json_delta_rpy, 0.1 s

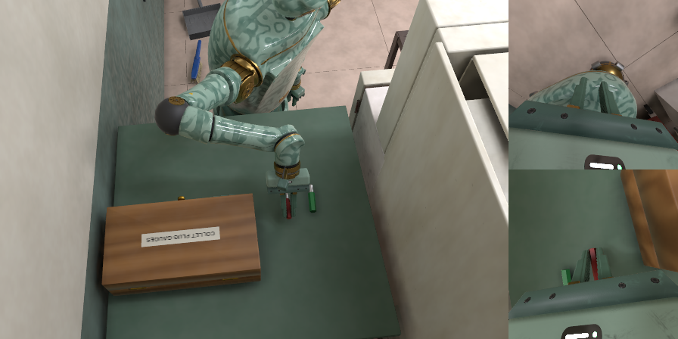R 502 -450 910, 36 -40 -84, -74 -67 -1, 14. L 38 256 319, -1 0 -100, 99 -16 -1, 24. Base. Camera 780 -917 2086, -32 38 -87, 79 62 -2

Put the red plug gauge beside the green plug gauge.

{"right": {"position": {"x": -2.5, "y": 4.0, "z": -7.9}, "grip": 0.00}}
